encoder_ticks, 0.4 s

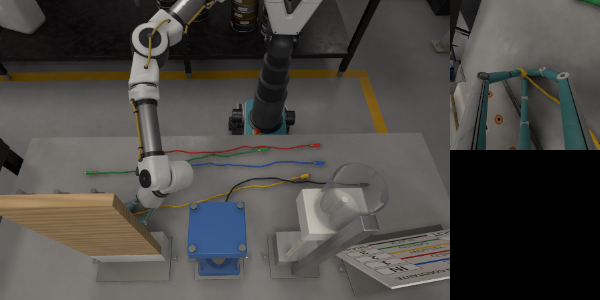R joints 84 39 -109 52 -125 71 104, 701 -528 794, 18 -65 -74, -19 72 -67, 18, tips 0 -17 200, 14 6 199, -13 6 199. Torso joints 354. Base. Camera 980 -196 1738, -50 -2 -87, -4 100 0
3004,2491,811,2645,621,2861,3233,18,0,-17,200,14,6,199,-13,6,199,354,0,0,2048

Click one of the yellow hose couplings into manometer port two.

3003,2491,811,2644,621,2860,3233,6,0,-17,199,-5,0,194,6,0,194,354,0,0,2048
